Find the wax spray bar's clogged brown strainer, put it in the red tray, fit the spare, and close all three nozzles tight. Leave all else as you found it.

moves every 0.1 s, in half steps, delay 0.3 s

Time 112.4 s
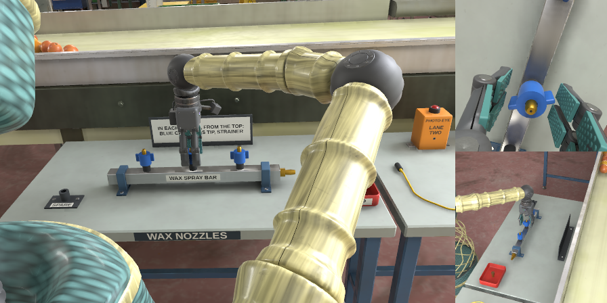C527 R471631501500600501517501401058e555560416

R500500500502394500500
R500500498500396500500e506526506
R498500500500394500500
R500500500502394500500e506526506
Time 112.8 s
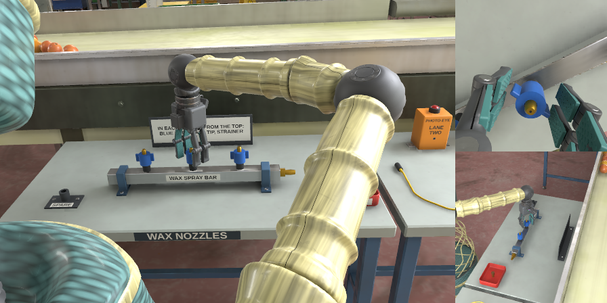C527 R471631501499600500582501442058e557566417

R500498500502410500500
R500502500500438500500
R500500500500466500500
hold
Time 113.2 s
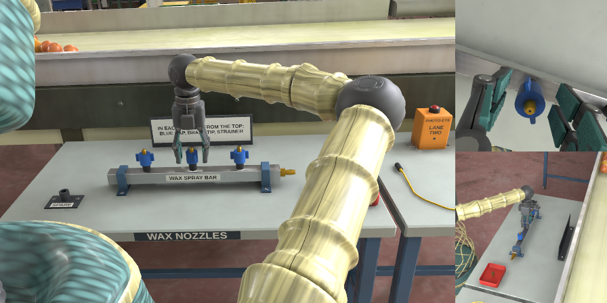C527 R471631501499600500598501518058e558572418

R500498500500498500500
R498500500
hold
hold
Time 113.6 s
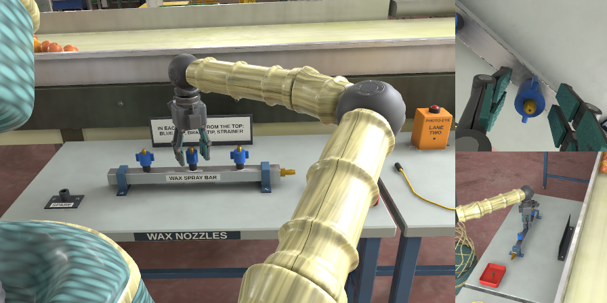C527 R471631501500600499592501539058e558572418

R500500500500500500460
R500500500500500500460
R500500500500500500460
R500498500500500500462
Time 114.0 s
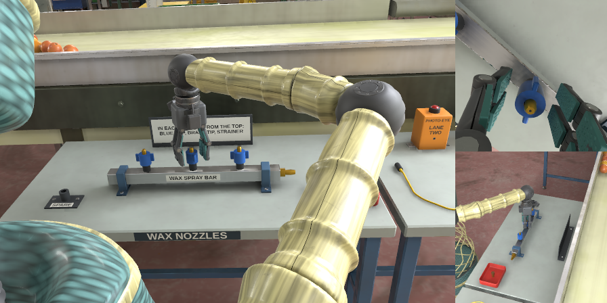C527 R471631501500600499592501539058e558572419

Re502506500
hold
R502500500500506500500
R500500500500538500500
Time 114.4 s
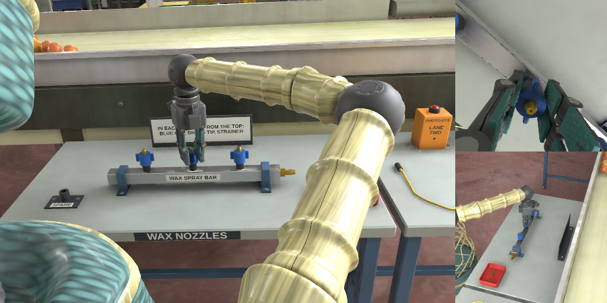C527 R470631501500600499592501539028e558572419

R500500500500578500500e498484496
R500500500498596500500e498484496
R500500500498602500500e496480496
R500500500498602500500
